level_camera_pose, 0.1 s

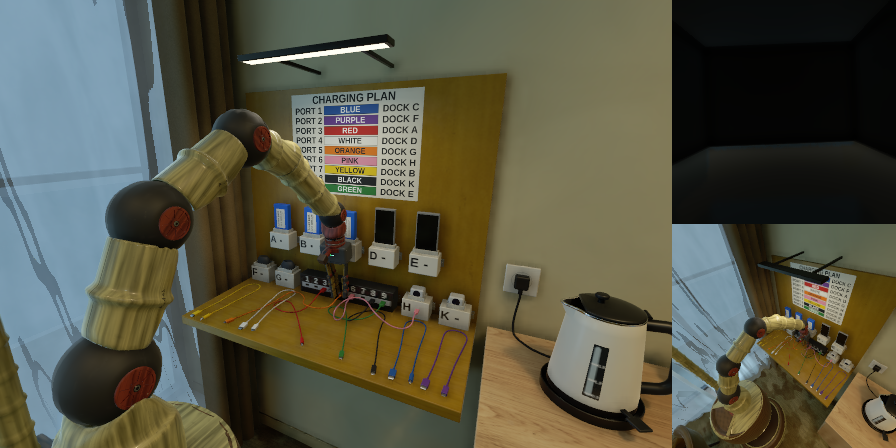R 12 500 997, 8 99 15, 89 -1 -45, 24. Base. Camera 552, 0 26 97, 100 0 0
R503625499508599515589499455024 B500500500

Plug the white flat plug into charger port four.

R503623499
